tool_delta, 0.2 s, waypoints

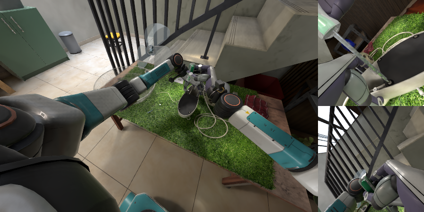R 147 269 436, -77 12 62, 58 -27 77, 15, tips 15 31 121, 21 61 123, 4 60 123, -13 60 119, -27 59 108. L 211 451 486, 24 97 8, -89 18 42, 71, tips 15 -6 122, 21 -96 121, 3 -88 123, -13 -86 120, -28 -88 105. Camera 544, 0 77 64, 100 0 0

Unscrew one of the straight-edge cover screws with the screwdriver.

R499498500475498504485t500527488i500484495m500496499r500498499 L500500501500500500485t502485499i500505501m500507500r500501500l500500500
